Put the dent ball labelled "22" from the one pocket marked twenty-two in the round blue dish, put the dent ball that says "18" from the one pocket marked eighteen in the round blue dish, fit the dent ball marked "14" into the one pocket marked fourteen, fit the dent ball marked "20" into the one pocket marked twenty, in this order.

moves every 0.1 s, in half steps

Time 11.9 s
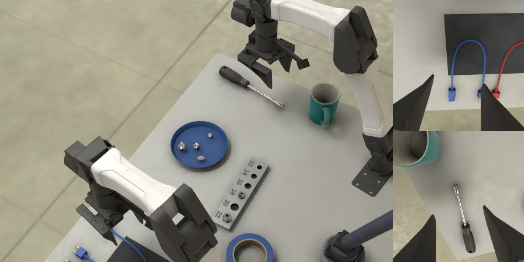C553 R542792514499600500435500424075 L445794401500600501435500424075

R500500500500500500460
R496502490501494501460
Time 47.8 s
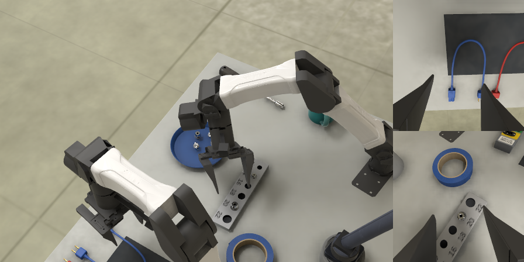C553 R508795428508574433403492479075 L445794401500600501435500424075

R497478524501500501500
R499496514501498499500
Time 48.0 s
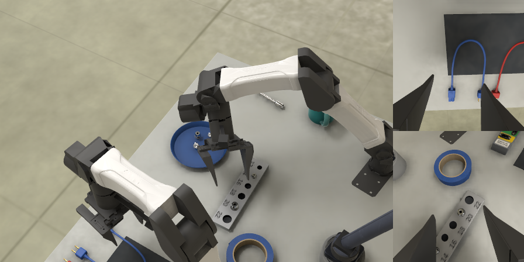C553 R507792431507574433403491479075 L445794401500600501435500424075

R499504508502498496500
hold
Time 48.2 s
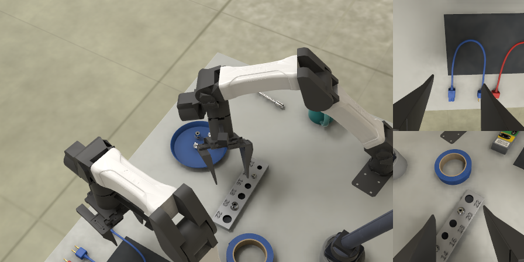C553 R507792431508574433403491478075 L445794401500600501435500424075

R501504501
hold
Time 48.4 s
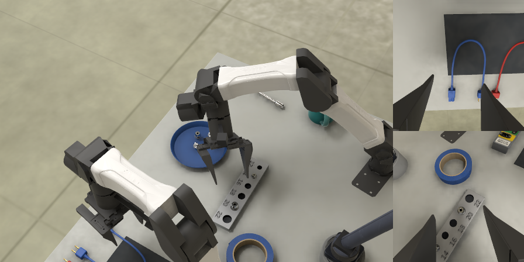C553 R507792431509574433403492478075 L445794401500600501435500424075

hold
hold
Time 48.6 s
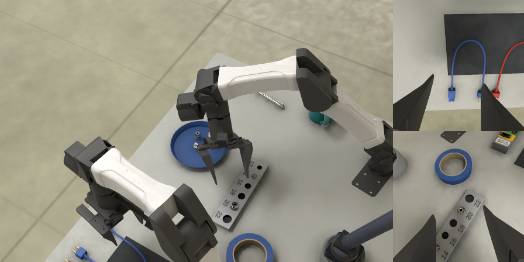C553 R507792431509574433403492478075 L445794401500600501435500424075

hold
hold
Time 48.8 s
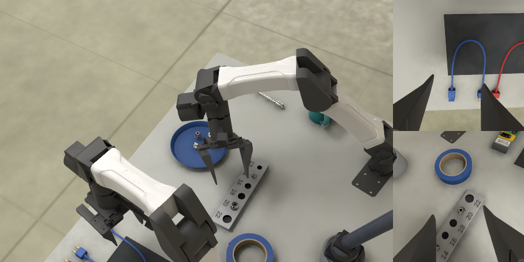C553 R507792431509574433403492478075 L445794401500600501435500424075

hold
hold
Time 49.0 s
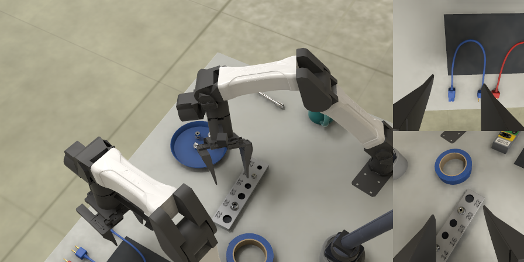C553 R507792431509574433403492478075 L445794401500600501435500424075

done
